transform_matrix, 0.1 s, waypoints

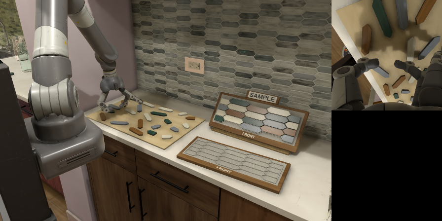R 425 340 56, 5 -1 -100, 99 -13 5, 37, tips 0 -31 158, 30 123 159, 0 29 160, -30 123 159. Base. Camera -142 -779 620, 56 71 -43, 78 -63 -3
matrix: 0.133 0.990 0.050 0.425 0.991 -0.133 -0.006 0.340 0.001 0.051 -0.999 0.056; gripper: 0.037; thumb: 0.000 -0.031 0.158; index: 0.030 0.123 0.159; middle: 0.000 0.029 0.160; ring: -0.030 0.123 0.159
base: 0.000 0.000 0.000

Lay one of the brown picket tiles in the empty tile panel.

matrix: 0.253 0.966 0.049 0.383 0.968 -0.252 -0.012 0.374 0.001 0.051 -0.999 0.054; gripper: 0.036; index: 0.030 0.126 0.157; ring: -0.030 0.125 0.157
